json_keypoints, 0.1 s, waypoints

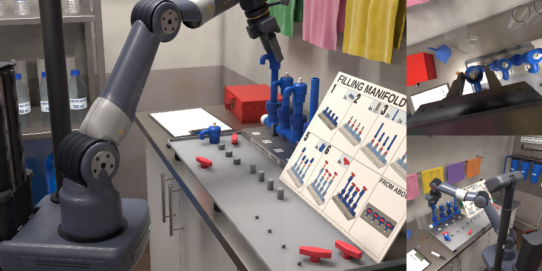R 476 478 300, 38 17 -91, 42 -91 0, 47. Base. Camera 473 -1126 580, -12 94 -31, 99 13 -1
{"arm": {"points": [430.6, 457.1, 408.6, 462.5, 508.2, 299.6, 490.4, 447.7, 299.7]}, "base": [0.0, 0.0, 0.000]}

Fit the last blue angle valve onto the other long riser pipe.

{"arm": {"points": [421.8, 456.9, 425.0, 453.7, 507.5, 315.8, 481.5, 447.0, 316.2]}}
